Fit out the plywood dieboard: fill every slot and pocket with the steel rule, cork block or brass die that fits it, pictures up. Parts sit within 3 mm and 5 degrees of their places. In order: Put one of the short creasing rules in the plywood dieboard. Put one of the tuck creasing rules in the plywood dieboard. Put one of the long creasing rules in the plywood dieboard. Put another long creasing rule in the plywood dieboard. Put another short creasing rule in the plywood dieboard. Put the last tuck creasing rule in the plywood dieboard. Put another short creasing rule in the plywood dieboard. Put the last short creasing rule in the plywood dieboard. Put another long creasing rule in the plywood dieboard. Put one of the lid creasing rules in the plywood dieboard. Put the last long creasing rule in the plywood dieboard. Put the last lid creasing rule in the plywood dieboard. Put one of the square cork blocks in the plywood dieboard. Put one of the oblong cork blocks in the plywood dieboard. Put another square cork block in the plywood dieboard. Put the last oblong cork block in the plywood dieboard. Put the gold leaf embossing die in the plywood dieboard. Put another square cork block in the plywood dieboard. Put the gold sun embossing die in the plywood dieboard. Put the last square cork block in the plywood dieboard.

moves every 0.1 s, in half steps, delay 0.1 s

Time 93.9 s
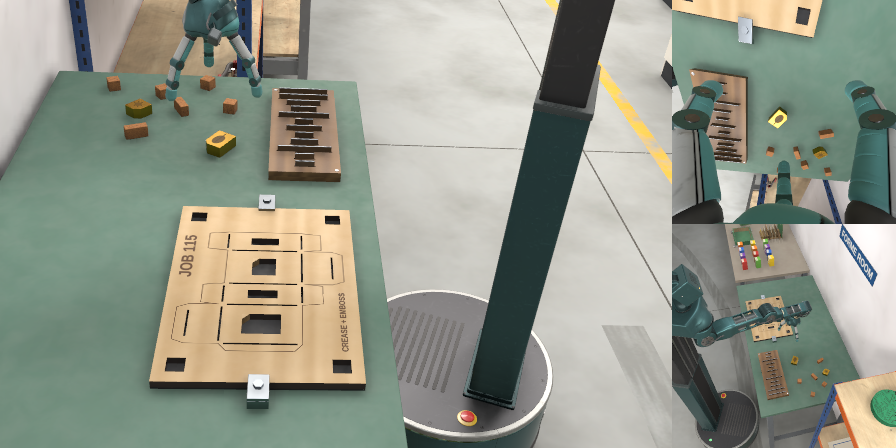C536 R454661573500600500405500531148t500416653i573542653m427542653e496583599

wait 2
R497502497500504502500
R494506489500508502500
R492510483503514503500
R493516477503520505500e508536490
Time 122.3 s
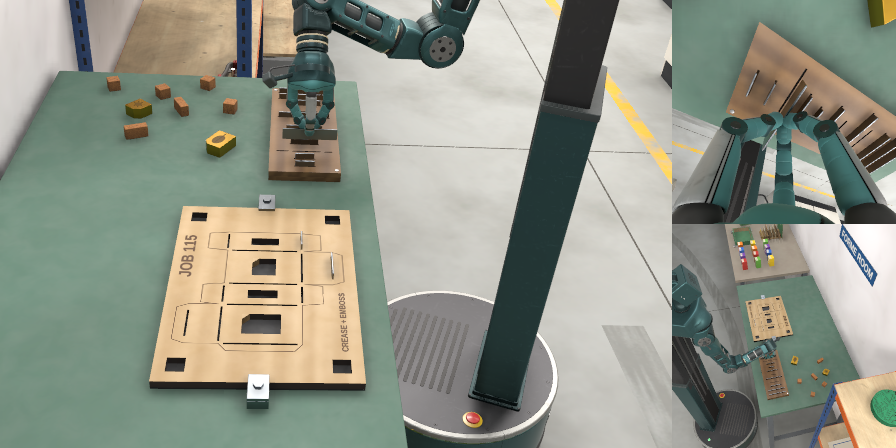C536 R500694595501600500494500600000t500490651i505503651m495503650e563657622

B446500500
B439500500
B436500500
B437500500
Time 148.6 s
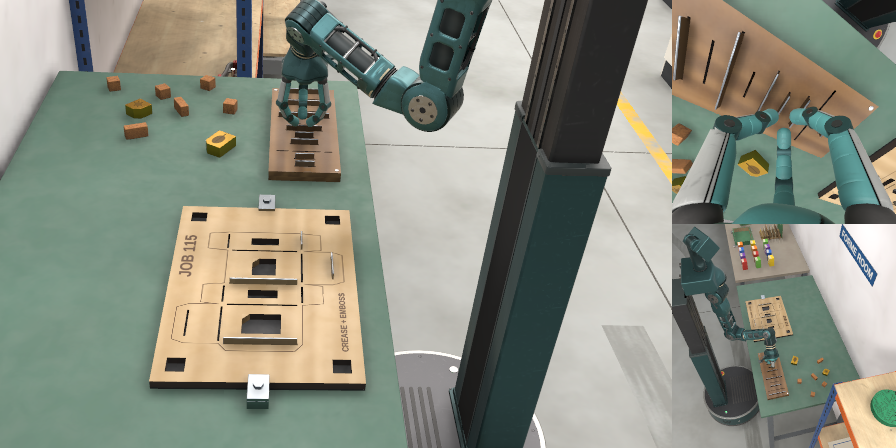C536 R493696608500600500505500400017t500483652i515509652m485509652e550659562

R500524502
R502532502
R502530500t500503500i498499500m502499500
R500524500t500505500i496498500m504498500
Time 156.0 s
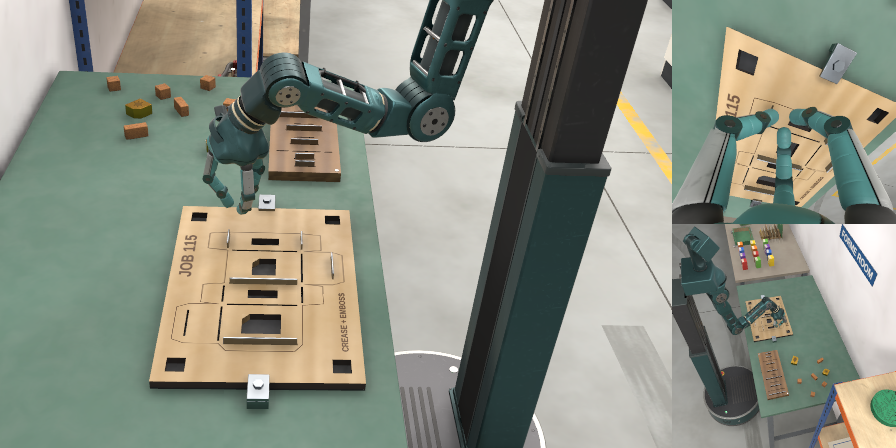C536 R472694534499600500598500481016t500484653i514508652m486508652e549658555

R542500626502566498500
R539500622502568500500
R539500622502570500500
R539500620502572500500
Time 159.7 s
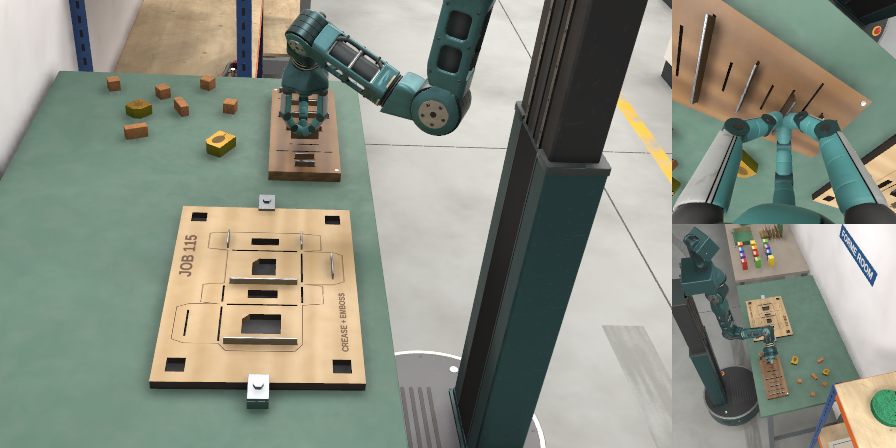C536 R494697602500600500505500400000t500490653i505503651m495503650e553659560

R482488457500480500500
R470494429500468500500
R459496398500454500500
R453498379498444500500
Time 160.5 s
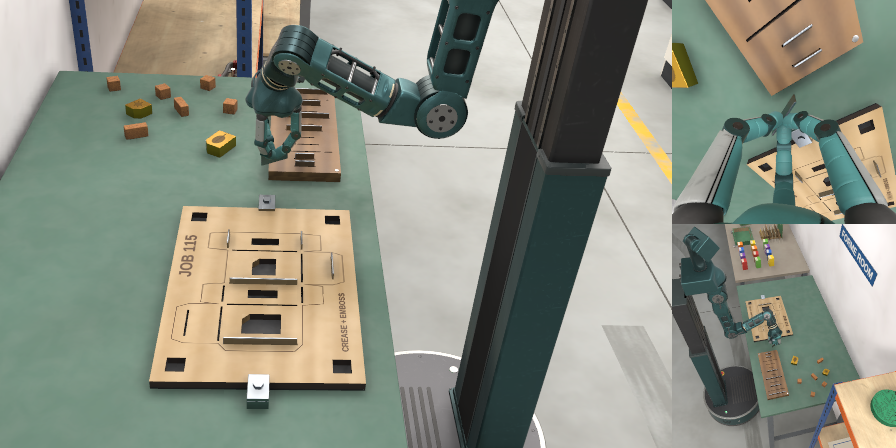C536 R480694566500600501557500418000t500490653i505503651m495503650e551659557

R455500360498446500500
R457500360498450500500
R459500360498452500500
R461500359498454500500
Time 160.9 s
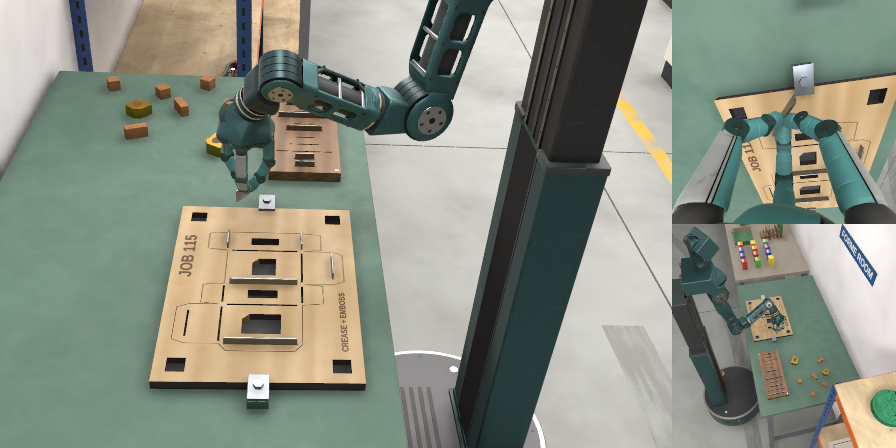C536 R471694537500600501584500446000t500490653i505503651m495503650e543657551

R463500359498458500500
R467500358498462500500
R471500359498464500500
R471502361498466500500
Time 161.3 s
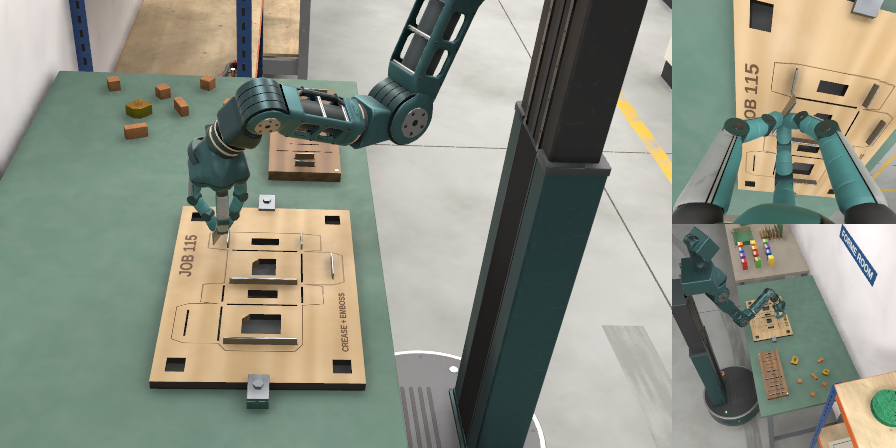C536 R463694503500600501598500478000t500490653i505503651m495503650e530651535

R475504366498468500500
R479506378496472501500
R485508403496480501500
R489508431498486500500
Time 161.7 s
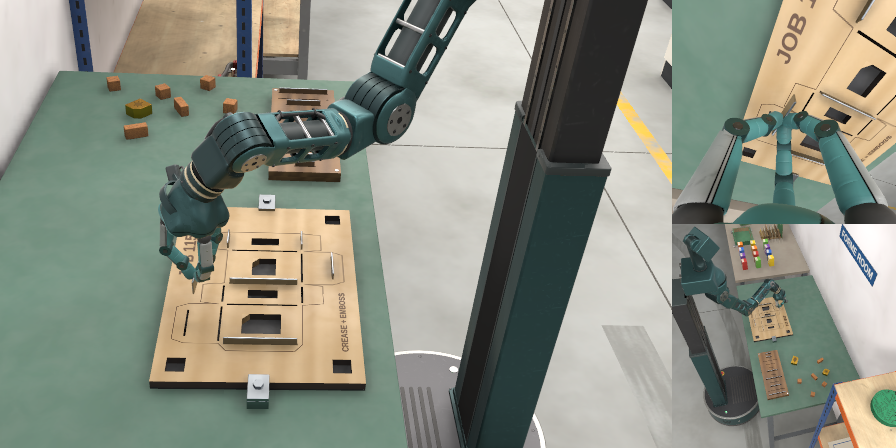C536 R459695476500600501600500500000t500490653i505503651m495503650e522641521

R493506461498492500500
R496504480
hold
hold
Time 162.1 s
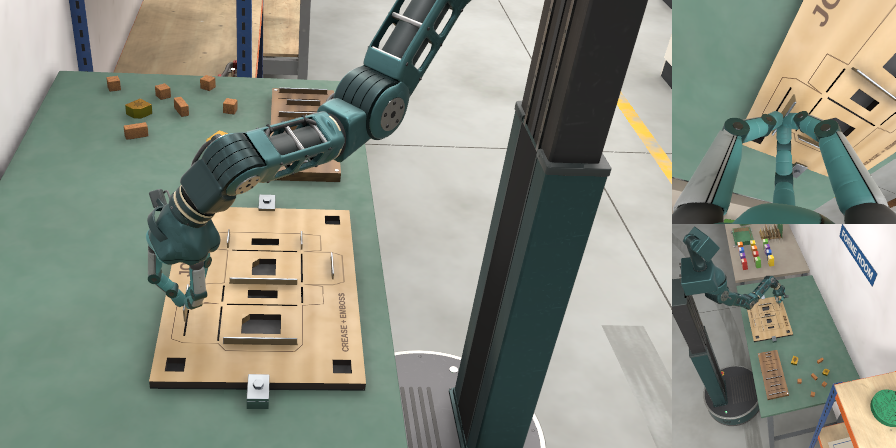C536 R458696469501600500600499505000t500490653i505503651m495503650e520638517

R500500500
R500500500
R500502500
R498512500504498501500
R498522502509498502500
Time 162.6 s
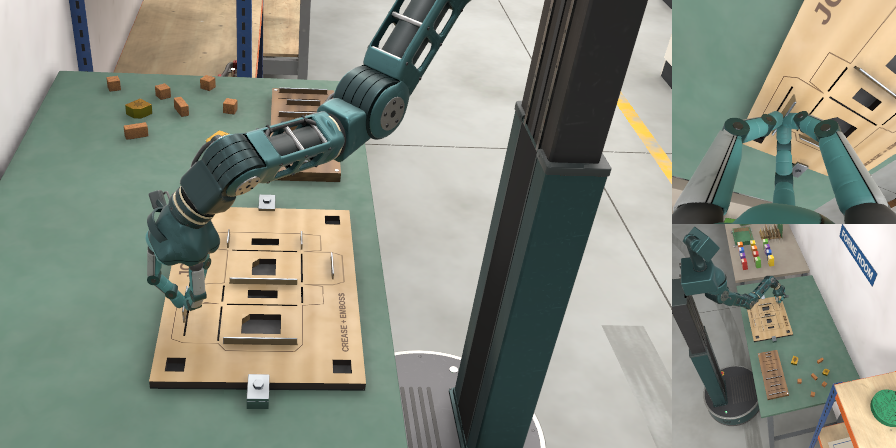C536 R457697469500600500600500505000t500490653i505503651m495503650e520638517

R498526500
R500524500
R502520498
R501516496
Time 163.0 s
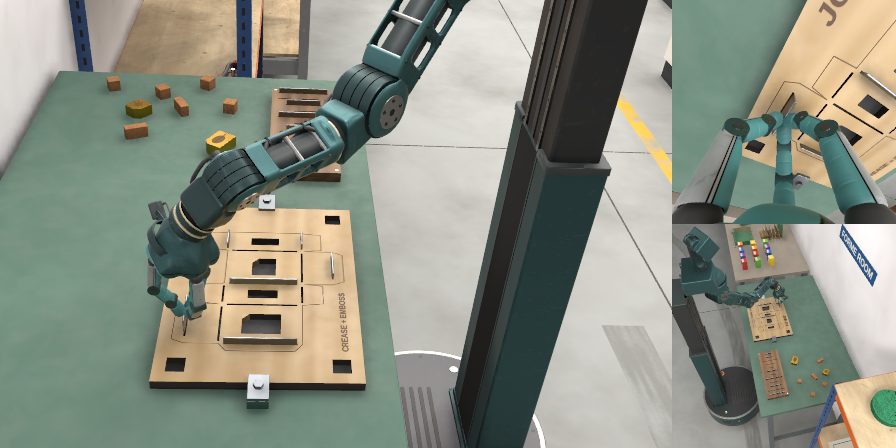C536 R457702469499600504600500506000t500490653i505503651m495503650e520637516

R500516500494500499500
R499516504488500501500
R499510504490500500500
hold
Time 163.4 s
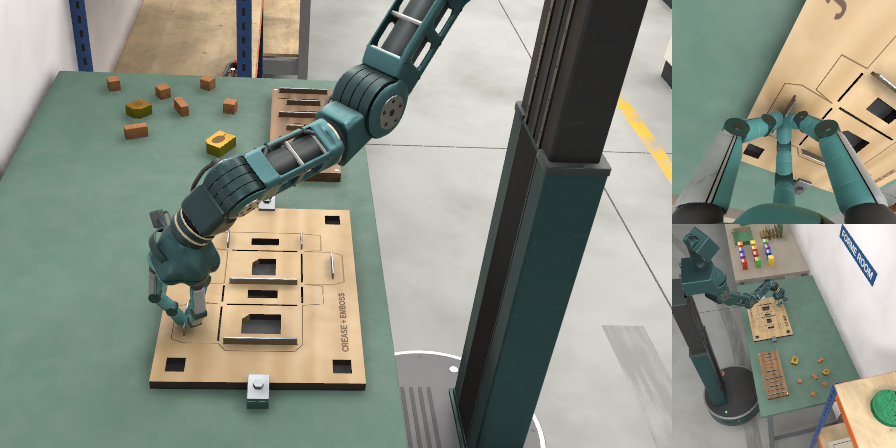C536 R457706469499600499600501506000t500490653i505503651m495503650e520639518

hold
hold
Rt500518490i480489485m519489486
Rt500499500i499500500m501500500
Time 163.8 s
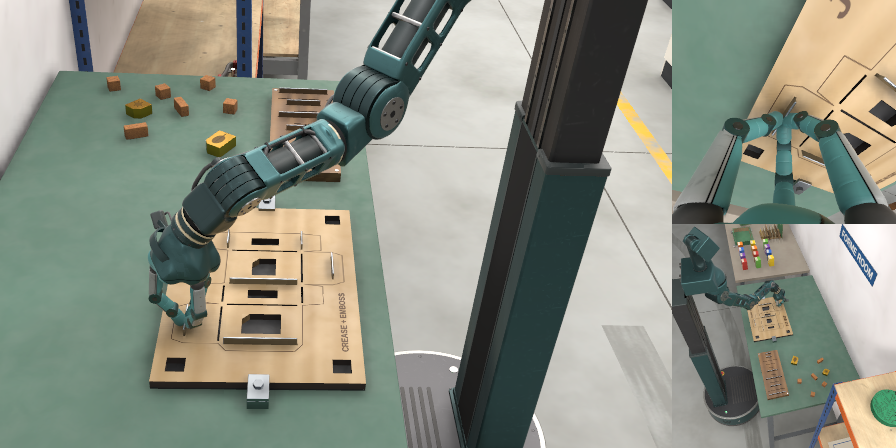C536 R457706469500600498600501506000t500490653i505503651m495503650e520639518

Ri501500500m499500500
Rt500499500i501501500m499501500
Rt500499499i501501499m499501499
Rt500498499i502501499m498501499
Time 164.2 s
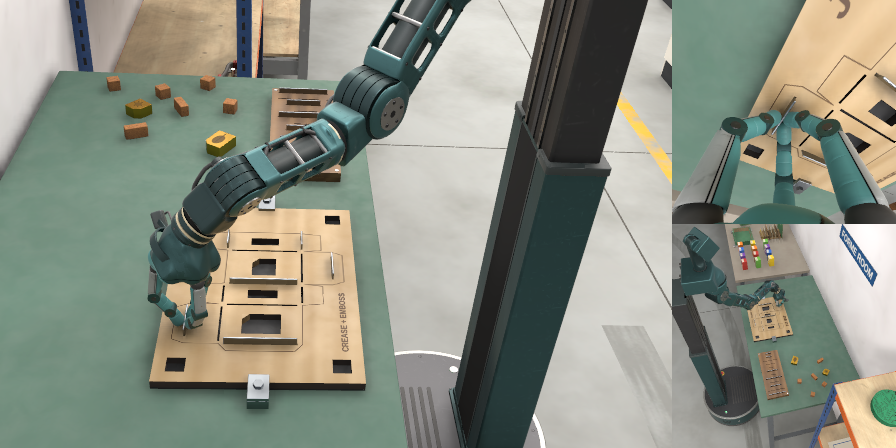C536 R457706469500600498600501506004t500487653i508504652m492504651e520639518

Rt500497499i503502499m497502499
Rm497502500
Rt500499500
R500498500i502501501m499500501
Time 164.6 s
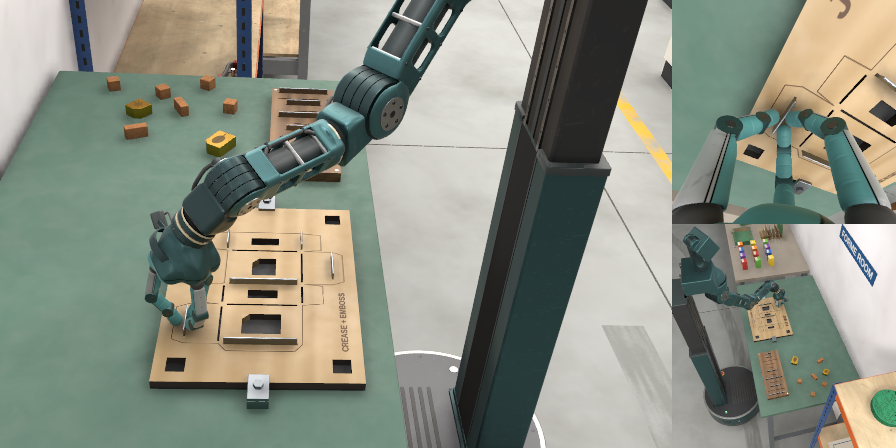C536 R457706469500600498600501506010t500484652i510506651m490506650e520639518

Ri502501501m499501501
R500498500i502501501m498501502
R500494500i502501501
R500484502
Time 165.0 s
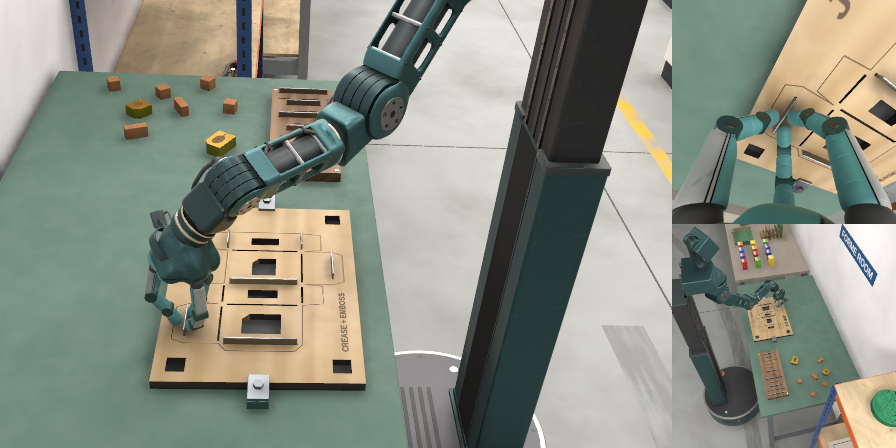C536 R457705469500600498600501506012t500484652i512507652m488507652e520639518

R500472502502500500500
R500458500504500499500
R500456502504502499500t500499500i502501500m498501500
R502466508
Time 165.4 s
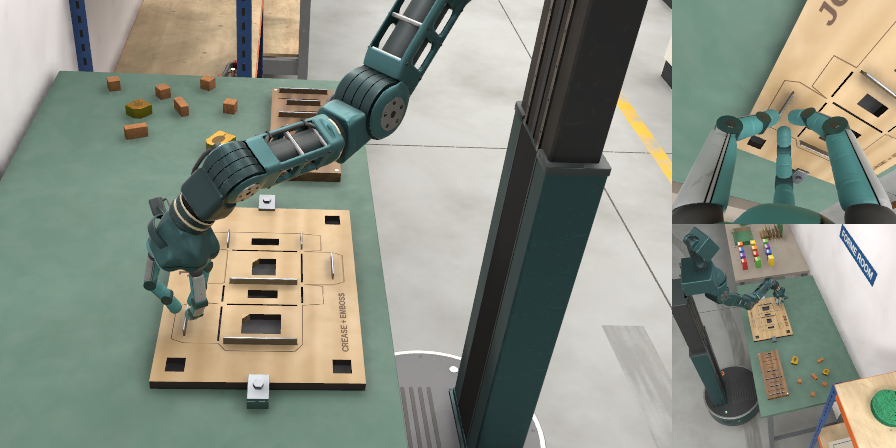C536 R457698469500600500600500506013t500484652i513507652m487507652e520639518

R502478526500506500500
R501486553500514500500
R504492583500522500500
R508496609500528500500
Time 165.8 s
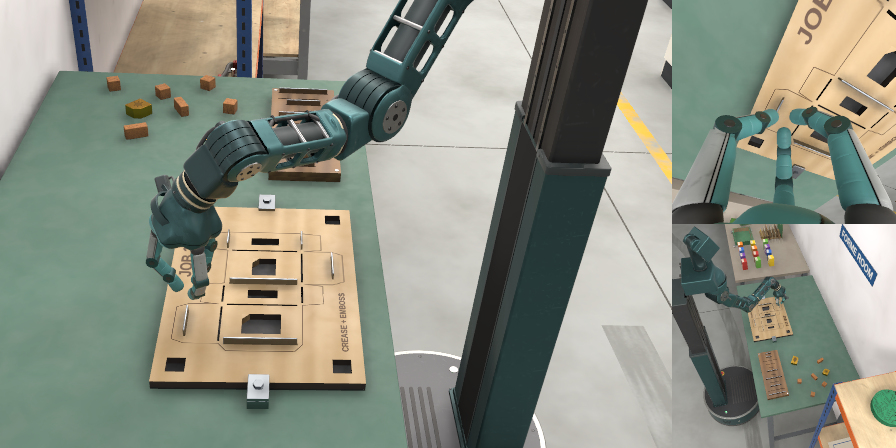C536 R458694479499600500600501496017t500483652i515508652m486508652e523643524

R513498622500532498500
R516500628502536498500
R522500628502538500500
R526500627502538500500
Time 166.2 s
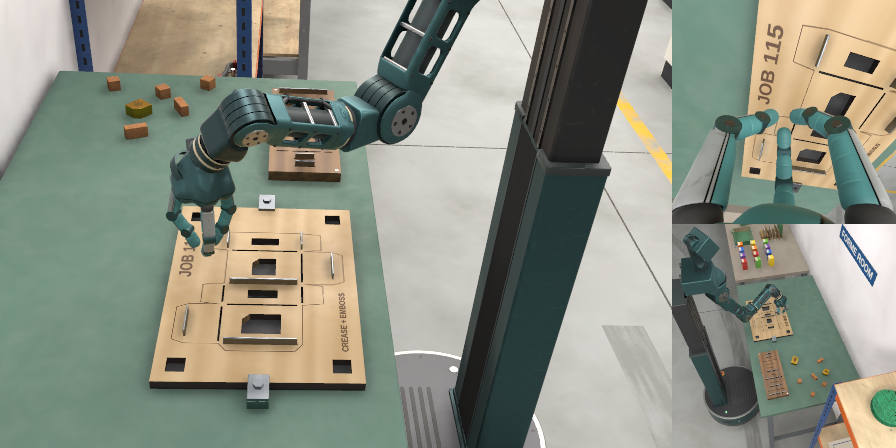C536 R460693503500600500597500474017t500483652i515508652m486508652e528650535

R530502627502540500500
R534502628502542500500
R538500627502544500500
R542500624502546500500
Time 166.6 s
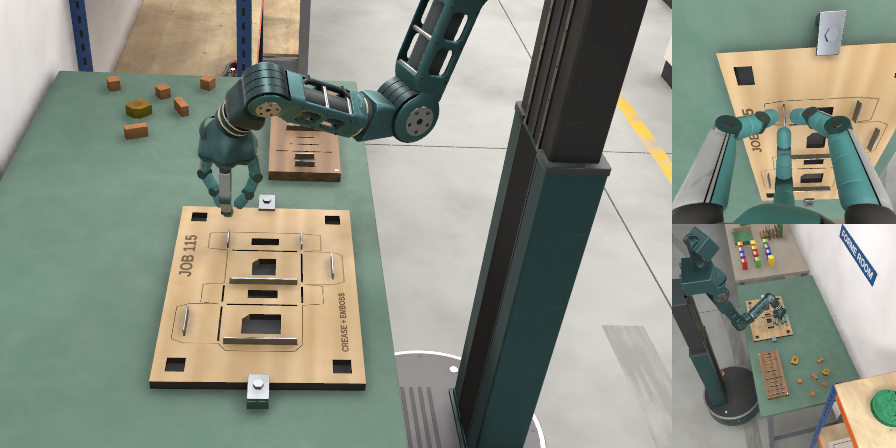C536 R468693533500600499582500443017t500483652i515508652m486508652e540656549

R545500623502548500500
R549502620502550500500
R552502617502554500500
R556502615502556498500
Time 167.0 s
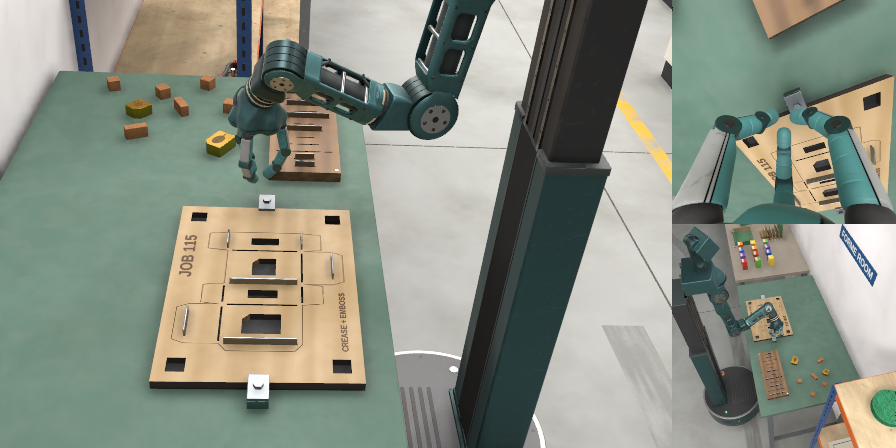C536 R478694559500600500556500417017t500483652i515508652m486508652e549659556

R557504610502556498500
R556506604502556500500
R551508591502550500500
R542508571502540500500
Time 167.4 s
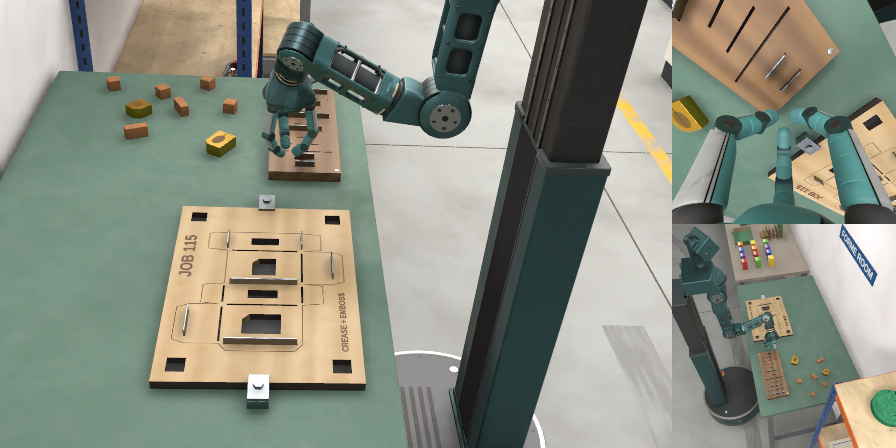C536 R489694578500600499523499403017t500483652i515508652m486508652e554659558

R529508547502528500500
R514506526502516500500
R505502511
hold
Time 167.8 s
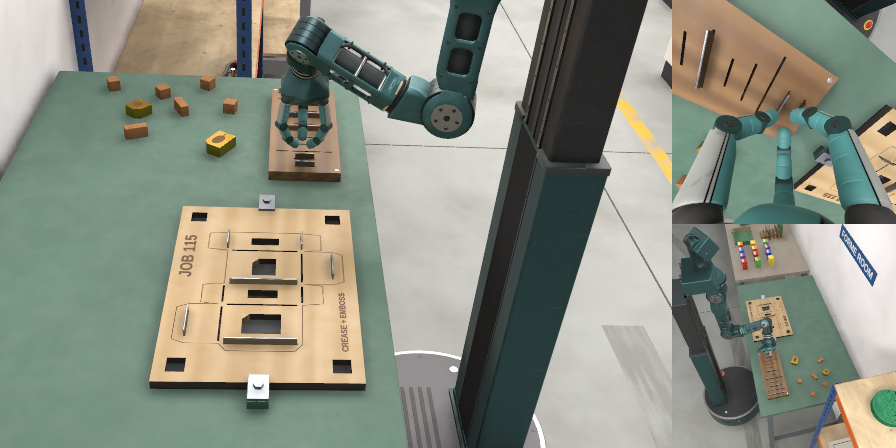C536 R494696587500600500505500400017t500483652i515508652m486508652e557659558

R500500500
hold
hold
R500512500
R500524502
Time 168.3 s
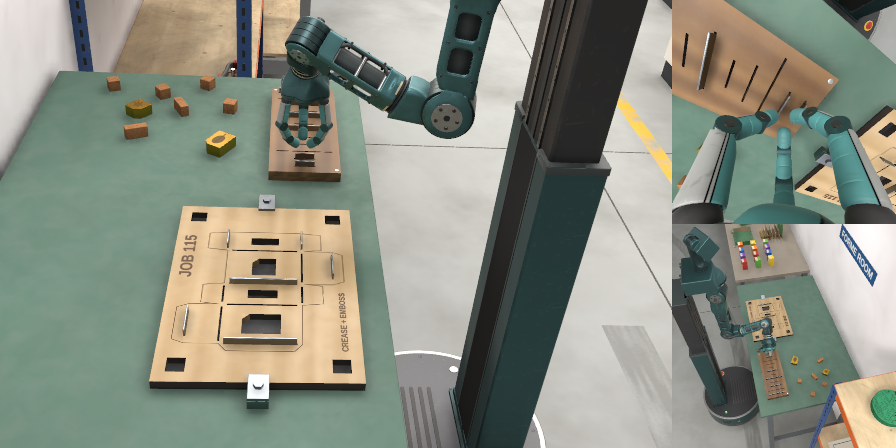C536 R494696587500600500506500400017t500483652i515508652m486508652e557659558

R502532502
R502532500t500503500i498499500m502499500
R500524500t500505500i496498500m504498500
R500516500t500505500i496498500
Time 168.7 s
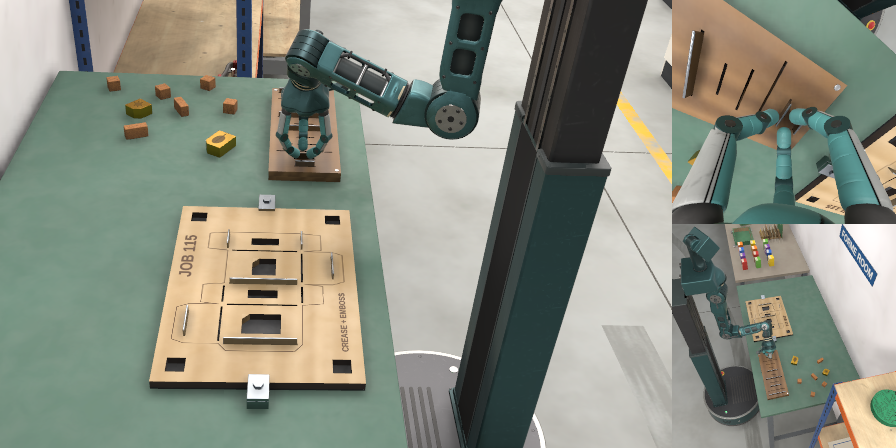C536 R495702588500600500506500400015t500485652i514508653m486508652e559659558

R500508500t500505500i495497500m504497500
R500504500t500505500i495497500m504497500
Rt500500499i495497500m505497500
Rt500499499i494497499m500500499
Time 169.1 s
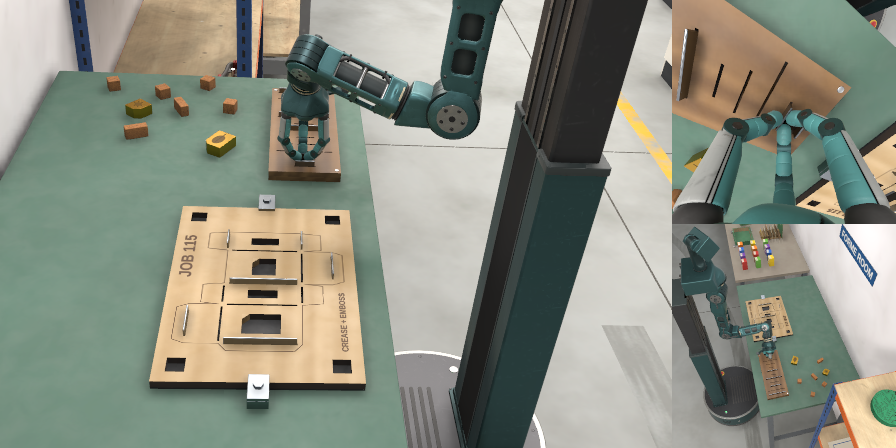C536 R495704588500600500506500400005t500489653i509505653m491505653e559659558

Rt500508496i492495495m508496495
Rt500522489i479488484m521488484
Rt500531480i467481468m533481470
Rt500533476i464479463m535480466
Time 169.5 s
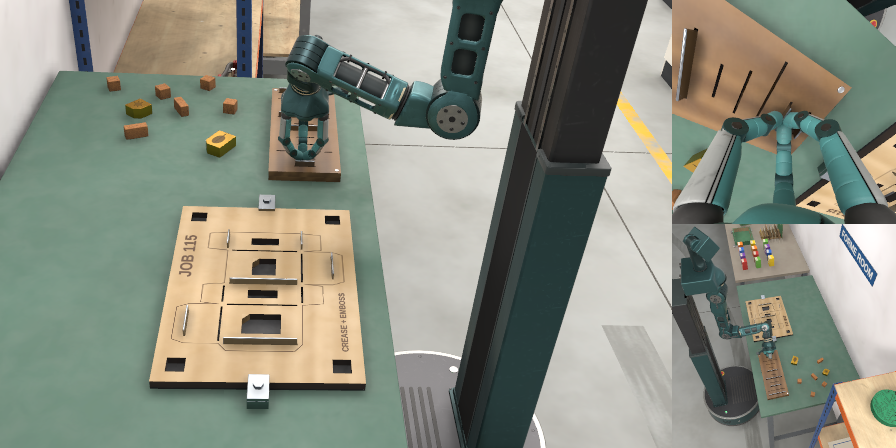C536 R494704588500600500506500400000t500490652i506503652m494503651e559659558

R500496500t500533476i465480464
R500488500i466480465
R500480500
R500466500
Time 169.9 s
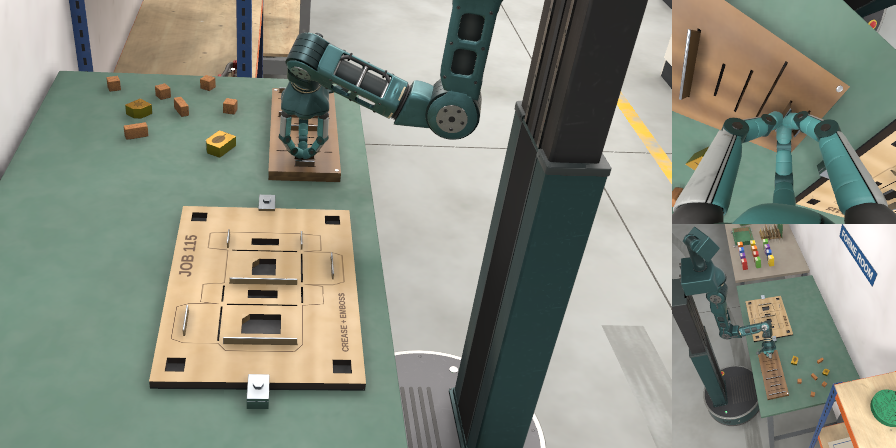C536 R494702588500600500506500400000t500490652i505503651m495503650e559659558

R500456500
R499464494500498498500
R498478482500492498500
R496488456500480500500
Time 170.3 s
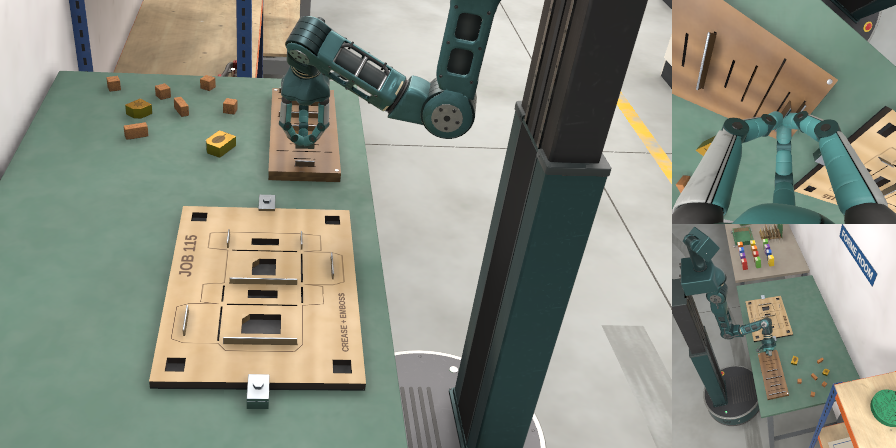C536 R494695587500600500507500400000t500490652i505503651m495503650e557659558

R497492429500466500500
R497496402500452500500
R495498384500442500500
R495500376498438500500i466481466
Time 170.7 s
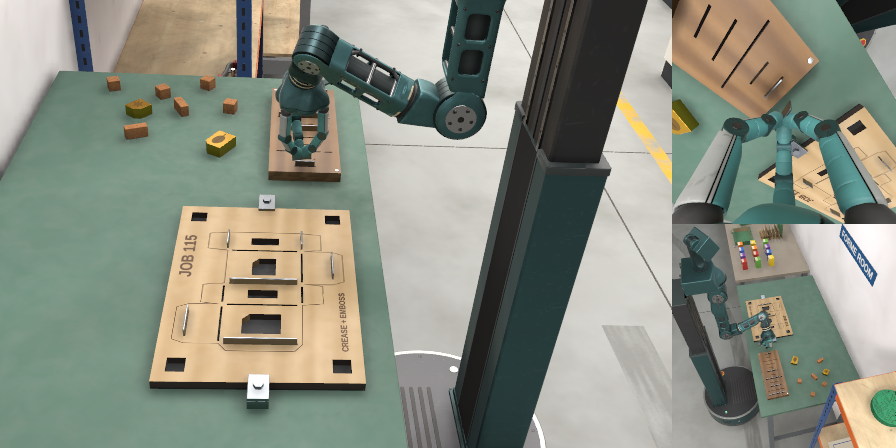C536 R493693567500600501540501408000t500490652i505503651m495503650e562659558

R499500373498436498500
R501500373498434498500
R500500371498436500500
R504500370498438500500
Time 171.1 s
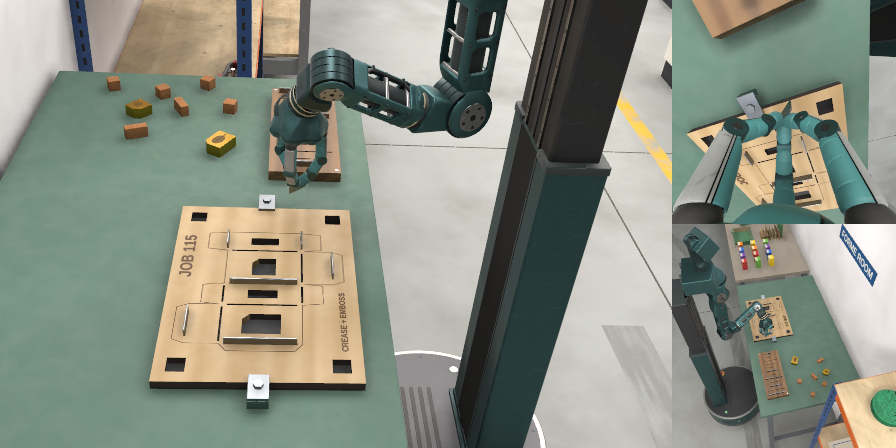C536 R494693540500600501577501436000t500490652i505503651m495503650e560659559

R508502367498438498500
R510502367496440499500
R514504366496444499500
R514506370498450500500
